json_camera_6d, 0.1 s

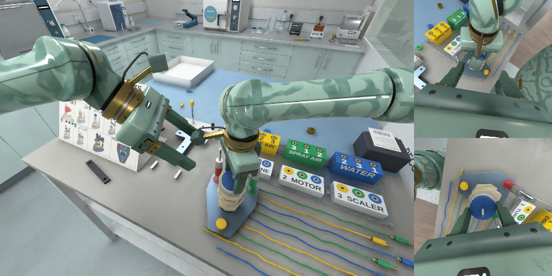R 66 99 441, 0 75 66, -21 -65 73, 56. L -34 15 344, 71 52 47, 1 67 -74, 80. Base. Head 0 42. Camera 513, 0 -74 -67
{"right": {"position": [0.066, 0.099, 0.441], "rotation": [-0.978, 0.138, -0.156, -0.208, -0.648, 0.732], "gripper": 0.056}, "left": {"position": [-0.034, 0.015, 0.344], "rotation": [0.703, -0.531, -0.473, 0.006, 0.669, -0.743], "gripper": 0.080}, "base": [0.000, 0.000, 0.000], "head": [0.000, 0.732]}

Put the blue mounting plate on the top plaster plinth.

{"right": {"position": [0.064, 0.099, 0.441], "rotation": [-0.978, 0.138, -0.156, -0.208, -0.650, 0.731], "gripper": 0.049}, "left": {"position": [-0.034, 0.015, 0.344], "rotation": [0.703, -0.531, -0.473, 0.006, 0.669, -0.744], "gripper": 0.080}, "base": [0.000, 0.000, 0.000], "head": [0.002, 0.734]}
